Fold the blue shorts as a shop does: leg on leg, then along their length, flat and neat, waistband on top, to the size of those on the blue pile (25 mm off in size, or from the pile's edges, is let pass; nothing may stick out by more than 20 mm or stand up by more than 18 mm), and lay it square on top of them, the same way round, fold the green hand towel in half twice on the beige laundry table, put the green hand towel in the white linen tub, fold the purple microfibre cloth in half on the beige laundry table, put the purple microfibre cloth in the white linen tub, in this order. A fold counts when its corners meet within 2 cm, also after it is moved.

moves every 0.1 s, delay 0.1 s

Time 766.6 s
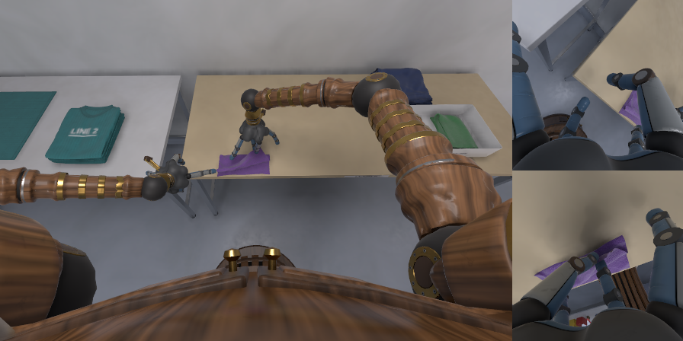C562 R502710390505599487536486408000t500490683i615500677m500506682r376500674e578593351 L419705358499579561499439579054t500537679i646500657m500463679r360500663e340588288

hold
R501497498 L505498501498501500500
R501495497501501500500 L510497502495502500500m500501500
R502494498501502501500 L513496503494502500500t500496499i498500502m500506498r495500496
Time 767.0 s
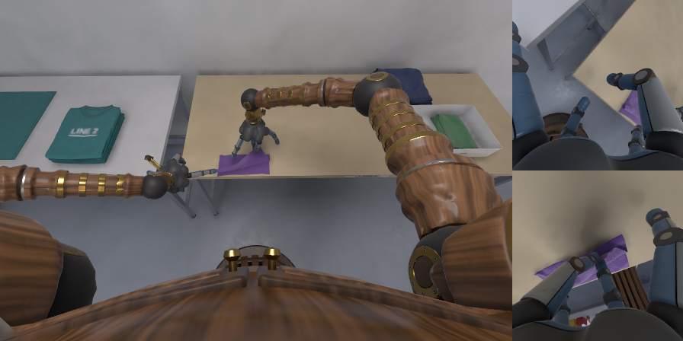C562 R502709390506599487535486407000t500490683i615500677m500506682r376500674e579593352 L420704359500580560499440580054t500537679i646500657m500463679r360500663e340587289

R502493498501502501500 L516497503493502500500t500498500i500500501m500501500r494500495
R502492497502503501500e503493502 L517497503491502501500t500497499i499500501m500504499r495500496
R502492496502503501500e503493502 L517496504491502501500t500501501i500500499m500499501r497500497
R503492496501503500500e504496500 L519497505490503500500t500500501i501500499
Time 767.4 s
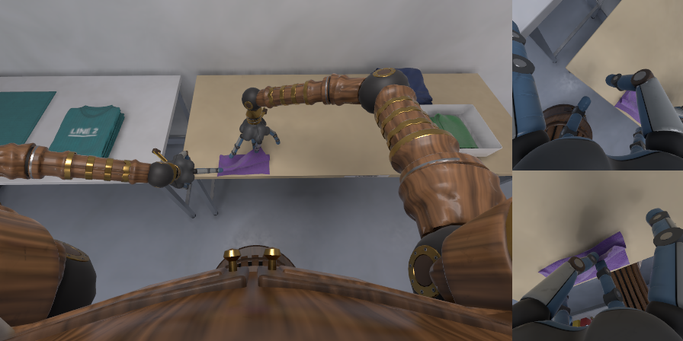C562 R502706389504599490532489406000t500490683i615500677m500506682r376500674e581590351 L427703360501587550502450587048t500534678i644500659m500467678r355500659e345581301

R502492495501503500500 L520497505490503500500t500501500i503500497
R502492494502503501500 L521498505489503500500t500499500i503500497m500500501e524484534
R502492494502503501500 L522498506489503500500i503500497m500501500e522489529
R503493495502503501500 L522498505489503501500t500495499i502500498m500506498r502500501e525489530
